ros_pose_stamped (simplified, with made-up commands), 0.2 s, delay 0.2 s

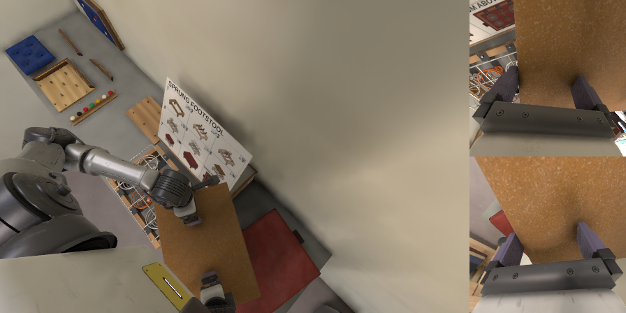R 49 -22 314, 1 18 -98, 53 83 16, 94. L 181 198 315, -1 -17 -99, -53 -83 15, 94. Base. Camera 201 36 1005, 26 23 -94, 66 -75 0
right_pose: {position: {x: 0.0489, y: -0.0221, z: 0.3140}, orientation: {x: -0.278, y: -0.956, z: -0.091, w: 0.019}}
right_gripper: {position: 0.0940}
left_pose: {position: {x: 0.1812, y: 0.1977, z: 0.3147}, orientation: {x: 0.957, y: -0.277, z: 0.021, w: 0.084}}
left_gripper: {position: 0.0940}
base: {forward: 0.0000, left: 0.0000, turn_left: 0.000}

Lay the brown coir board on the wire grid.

right_pose: {position: {x: 0.0504, y: -0.0182, z: 0.3166}, orientation: {x: -0.272, y: -0.958, z: -0.095, w: 0.018}}
right_gripper: {position: 0.0937}
left_pose: {position: {x: 0.1772, y: 0.1969, z: 0.3160}, orientation: {x: 0.958, y: -0.272, z: 0.019, w: 0.088}}
left_gripper: {position: 0.0939}
base: {forward: 0.0000, left: 0.0001, turn_left: 0.000}
